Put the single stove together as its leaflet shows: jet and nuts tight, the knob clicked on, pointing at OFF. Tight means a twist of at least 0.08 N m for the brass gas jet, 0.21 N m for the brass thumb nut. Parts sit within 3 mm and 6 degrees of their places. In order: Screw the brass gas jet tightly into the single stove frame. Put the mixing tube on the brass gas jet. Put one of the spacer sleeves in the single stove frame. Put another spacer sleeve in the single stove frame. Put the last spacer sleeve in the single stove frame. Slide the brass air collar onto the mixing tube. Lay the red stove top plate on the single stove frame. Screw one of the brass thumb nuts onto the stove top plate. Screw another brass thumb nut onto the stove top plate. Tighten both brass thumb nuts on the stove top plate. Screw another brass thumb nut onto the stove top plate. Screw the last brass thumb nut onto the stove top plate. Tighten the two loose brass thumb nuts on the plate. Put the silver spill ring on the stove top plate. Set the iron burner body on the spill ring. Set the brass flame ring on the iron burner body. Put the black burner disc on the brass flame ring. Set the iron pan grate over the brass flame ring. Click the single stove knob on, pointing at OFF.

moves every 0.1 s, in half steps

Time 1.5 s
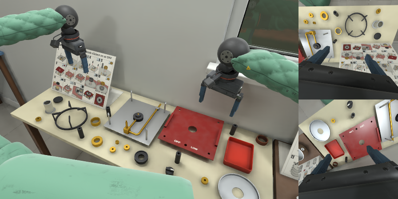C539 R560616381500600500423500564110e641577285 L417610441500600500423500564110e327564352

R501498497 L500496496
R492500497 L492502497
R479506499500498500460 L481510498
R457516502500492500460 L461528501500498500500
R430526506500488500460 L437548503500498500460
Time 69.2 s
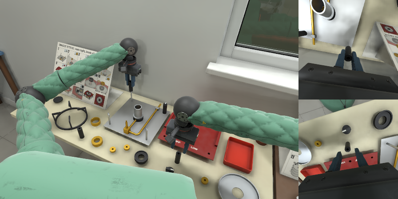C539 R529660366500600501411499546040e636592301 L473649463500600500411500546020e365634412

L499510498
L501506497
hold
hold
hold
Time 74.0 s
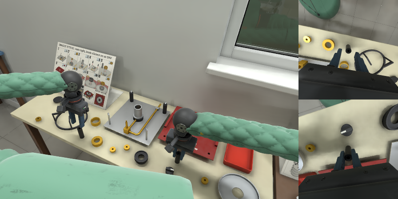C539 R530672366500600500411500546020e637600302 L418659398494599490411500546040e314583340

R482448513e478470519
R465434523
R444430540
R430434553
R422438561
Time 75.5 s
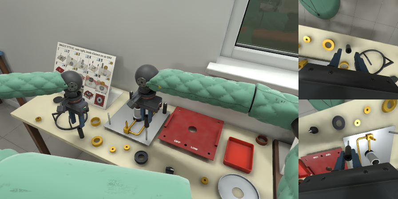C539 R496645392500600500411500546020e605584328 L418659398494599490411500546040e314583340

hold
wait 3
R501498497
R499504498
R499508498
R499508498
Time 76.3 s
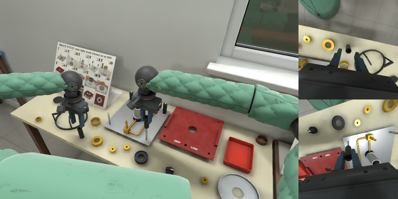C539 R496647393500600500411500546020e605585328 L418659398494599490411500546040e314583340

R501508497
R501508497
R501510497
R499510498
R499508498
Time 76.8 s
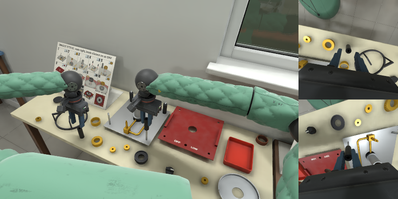C539 R496650393500600500411500546020e605587329 L418659398494599490411500546040e314583340

R501504497
hold
hold
hold
R499510498
R499526498
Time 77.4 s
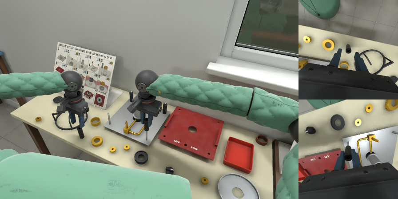C539 R496652393500600500411500546020e605588329 L418659398494599490411500546040e314583340

R500538496
R501542497
R501548497
R498544496
R498534496
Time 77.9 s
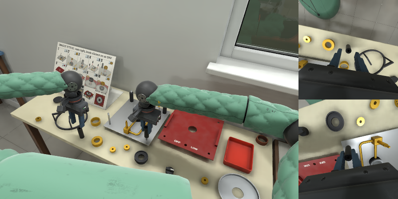C539 R496664393500600500411500546020e605594331 L418659398494599490411500546040e314583340

R501526497
R501516497
R501508497500500500520
hold
hold
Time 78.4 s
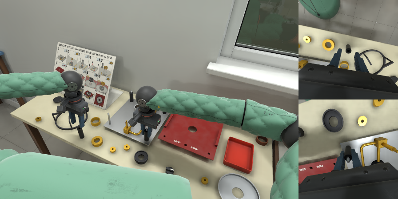C539 R496669392500600500411500546028e605597331 L418659398494599490411500546040e314583340

hold
hold
hold
R499484498 L500506500507500497500
R501466497e494482501 L500518500512500492500
R505438496 L497532499514500491500
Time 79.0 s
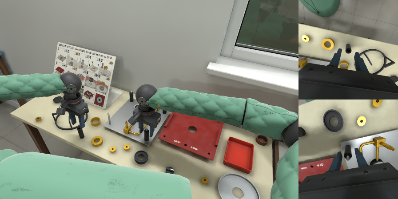C539 R496665393500600500411500546040e605595331 L418662399497600494411500546040e313583338

R515418495 L497544499513500494500
R546414498 L500544500509500496500
R577424499500500500492 L502536499
R603448498 L501524497
R614472498 L501514497500500500478
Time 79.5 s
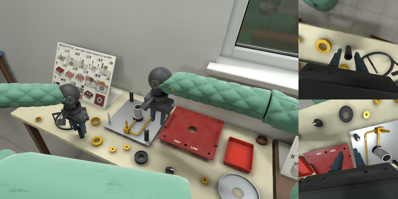C539 R511647393500600500411500546032e615587321 L418672399500600500411500546040e313582337

R618488498e562506444
R621496499e560508443
R618496498e554512446
R621498499e553516444
R621498499
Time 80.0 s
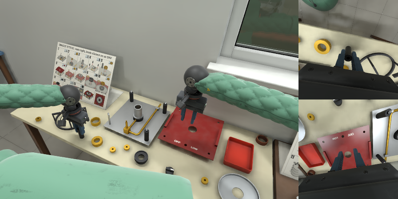C539 R543646393500600500411500546032e633589304 L418673399500600500411500546020e313582337

R618498498
R618502498
R614510498
R596526497500498500500
R581538498e522526472 L499498498
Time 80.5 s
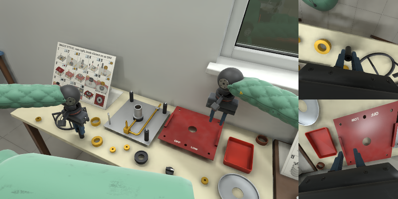C539 R573649393499600500411499545032e645594289 L418673399500600500411500546020e313582337

R550544499
R526542499
R510534498
R504520498
R501508497502500499500
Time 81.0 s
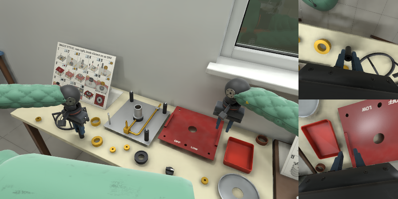C539 R580659394500600500411500545032e647599286 L418673399500600500411500546020e313582337

hold
hold
hold
L501486497
L504470498
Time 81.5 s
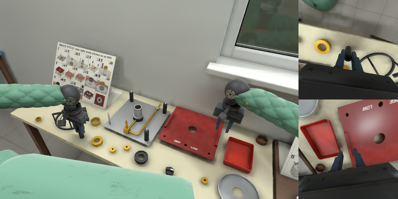C539 R580660393500600500411500545032e647600286 L418672399500600500411500546020e313582337

L511448504e502512514
L523432511e505520531
L547426524e513530565
L565428536e526544598
L577434541e539558621
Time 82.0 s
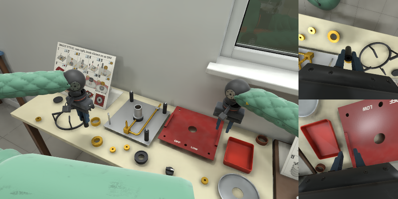C539 R581659393500600500411500545032e647599286 L425658403500600500411500546020e315587346

L581444541
L575456538
L566464533
L554472526
L542484518
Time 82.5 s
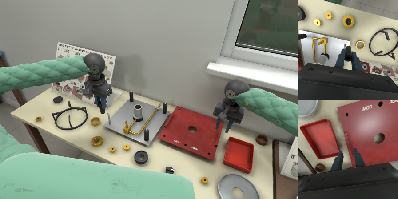C539 R580660394500600500411500545032e647599286 L445645414500600500411500546020e326602373

L527494511
L516500506
L505500502
L502498499
hold
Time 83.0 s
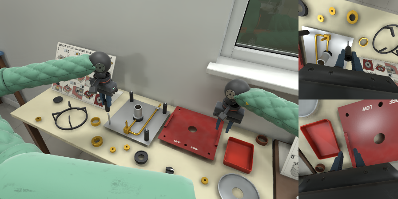C539 R580660393500600500411500545032e647599286 L449645417500600500411500546020e330606379

hold
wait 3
L500498496
L500502496
L501506497
L501508497
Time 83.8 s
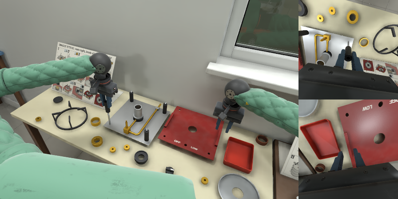C539 R580660393500600500411500545032e647599286 L449647417500600500411500546020e330606379

L501508497
L499506498
L498506496
L500508496
L501508497
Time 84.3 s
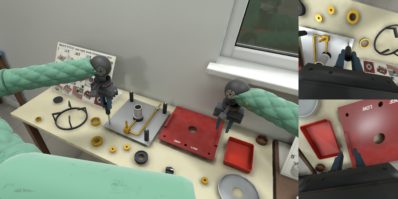C539 R580660393500600500411500545032e647599286 L449650416500600500411500546020e329606378

L501508497
L501504497
hold
hold
L499510498
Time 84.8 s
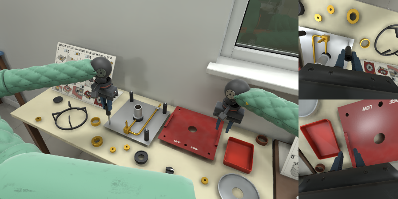C539 R580660393500600500411500545032e647599286 L449651417500600500411500546020e329606378

L499526498
L500536496
L500542496
L499546498
L499544498
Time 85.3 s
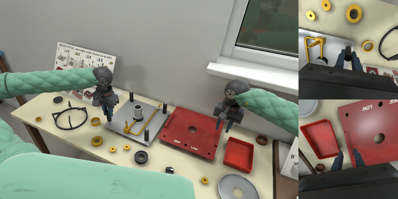C539 R580660394500600500411500545032e647599286 L449663417500600500411500546020e329605378

L500534496
L500524496
L501514497
L501508497500500500520
hold
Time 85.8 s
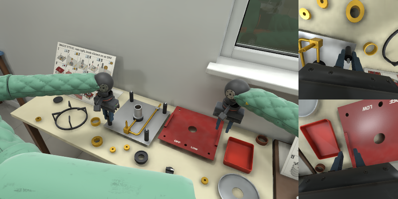C539 R580660393500600500411500545032e647599286 L449669416500600500411500546020e329605378

hold
hold
hold
hold
L499484498
L499468498
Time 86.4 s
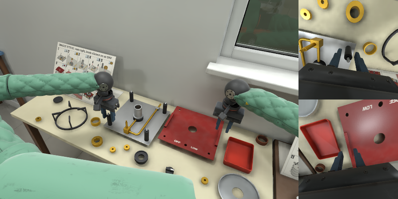C539 R580660394500600500411500545032e647599286 L449667416500600500411500546040e329604378

L495444498
L486428502500502500528
L455432512500516500500e481482469
L425454520501530502500e467464443
L419488520500536500500e469458437
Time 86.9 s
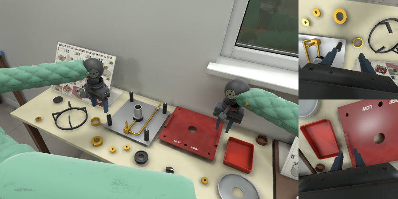C539 R580660393500600500411500545032e647599286 L438653420500600500419500558068e324599369

L430516520500534500500e476468449
L454534515500524500500
L477538507501512502500
L489530501501506502500
L496516497
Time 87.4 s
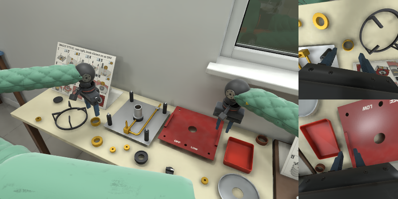C539 R581660394500600500411500545032e647599286 L429662423500600500429500571068e320592360

L500506496
hold
hold
hold
L501508497
L501524497
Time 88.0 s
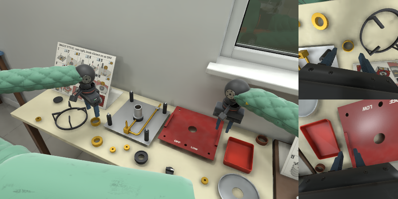C539 R580660393500600500411500545032e647599286 L429663422500600500429500571068e320592360

L501546497
L501560497502502499500
L500558496
L498550496
L499532498
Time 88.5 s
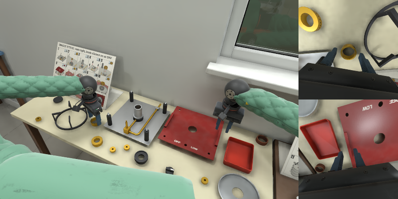C539 R580660394500600500411500545032e647599286 L429678422500600500430500571068e321593362

L501520497
hold
hold
L499496498
L499496498500500500478
hold
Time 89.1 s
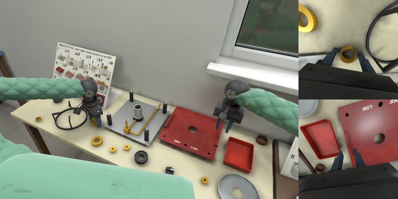C539 R580660393500600500411500545032e647599286 L429681422500600500430500571068e322593363

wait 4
L499496498500500500496
hold
hold
hold
L501484497
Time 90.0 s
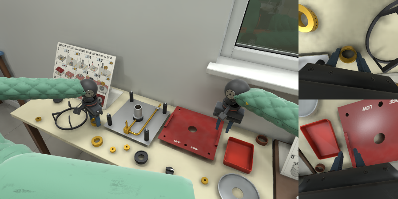C539 R580660393500600500411500545032e647599286 L429681422500600500430500571049e322593363

L501468497e500512504
L501442497
L505418497
L522402499
L540396501500498500500
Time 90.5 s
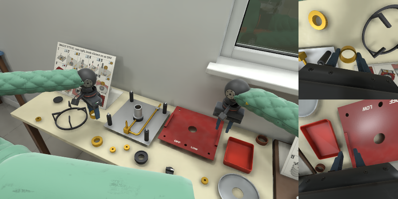C539 R580660393500600500411500545032e647599286 L430667422500600500430500571049e321593362

L568414504500490500500
L591438506500482500500
L605464508498480501500
L608482509500480500500
L612492507500480500500
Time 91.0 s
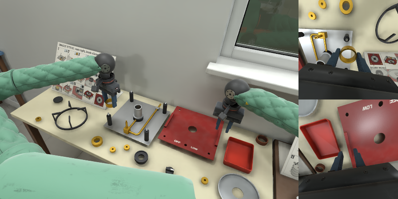C539 R580660394500600500411500545032e647599286 L454650425500600500420500560049e336613387

L611494506500480500500e614606612
L601496503500482500500
L590498504502482499500
L572504502502488499500
L555506501502494499500
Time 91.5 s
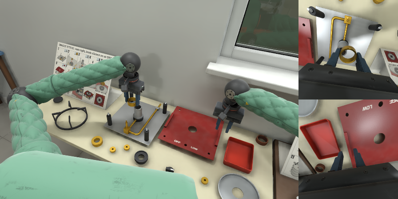C539 R580660394500600500411500545032e647599286 L478650427500600500412500547049e361634409

L533506500
L518506500
hold
hold
hold
hold
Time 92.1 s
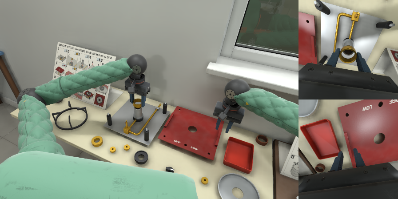C539 R581660393500600500411500545032e647599286 L485653428500600500411500546049e366637412

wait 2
L501500497
L500504496
L498506496
L498506496
L498506496
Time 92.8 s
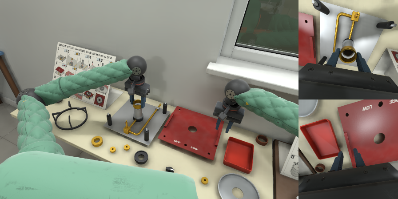C539 R580660393500600500411500545032e647599286 L484655427500600500411500546049e365637411

L499506498
L501508497
L501508497
L501508497
L499506498
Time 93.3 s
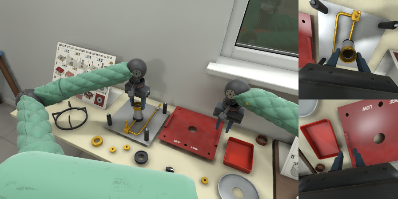C539 R580660393500600500411500545032e647599286 L484657427500600500411500546049e365637411

L499504498498500501500
hold
L501498497
hold
hold
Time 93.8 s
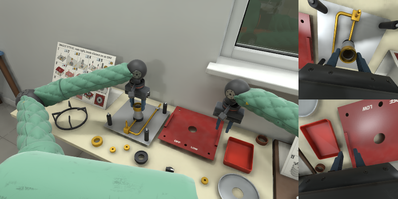C539 R580660393500600500411500545032e647599286 L484659428500600500411500546049e365638411

L500508496
L501524497
L499536498
L499538498
L499532498
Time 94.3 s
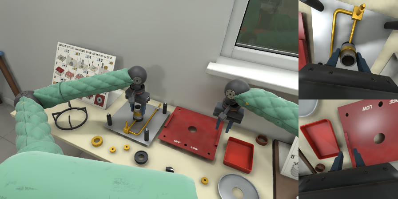C539 R580660394500600500411500545032e647599286 L484668427500600499411500546049e363639410

L499522498
L501510497
L501506497502500499519
hold
hold
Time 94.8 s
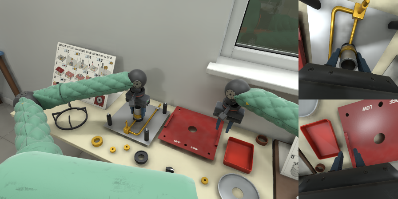C539 R580660393500600500411500545032e647599286 L484670428500600500411500546060e362639409

hold
hold
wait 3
R503496496 L503496496
R506496495 L506496495 B499503500
R512496492 L511496490 B498506500
